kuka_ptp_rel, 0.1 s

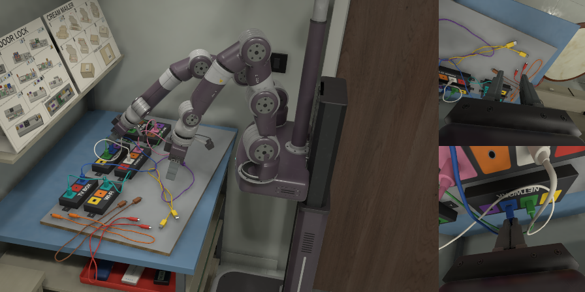R joints -18 51 18 68 -63 16 82, 669 -46 96, 62 -6 -78, 10 99 0, 7. L joints 17 5 -3 146 8 19 -19, 329 262 204, 24 2 -97, -10 100 0, 36. Torso joints 753. Base. Camera -19 1512 1074, 14 -85 -51, -98 -19 6

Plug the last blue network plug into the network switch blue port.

R: PTP_REL {A1 0.09, A2 1.36, A3 -1.27, A4 0.28, A5 1.98, A6 -0.18, A7 -1.87}
R: GRIP(7.3)
L: PTP_REL {A1 -0.03, A2 0.05, A3 -0.01, A4 -0.06, A5 -0.07, A6 0.04, A7 0.09}
